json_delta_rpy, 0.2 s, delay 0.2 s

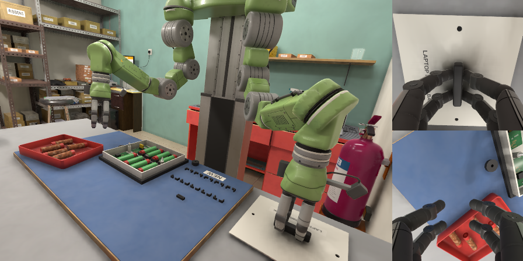R 460 -221 97, 13 6 -99, 44 89 11, 36, tips 19 -26 146, 18 26 147, -18 26 146, -18 -26 146. L 430 464 22, -1 1 -100, 100 -2 -1, 8, tips 18 12 145, 18 -12 146, -18 -12 145, -18 12 145. Base. Camera 837 487 314, -78 -55 -28, -59 80 9

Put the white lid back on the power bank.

{"right": {"position": {"x": -6.3, "y": -0.1, "z": -0.3}, "rotation": {"roll": -0.5, "pitch": 0.2, "yaw": -5.8}}, "left": {"position": {"x": -0.6, "y": 0.1, "z": 10.2}, "grip": 0.00}}
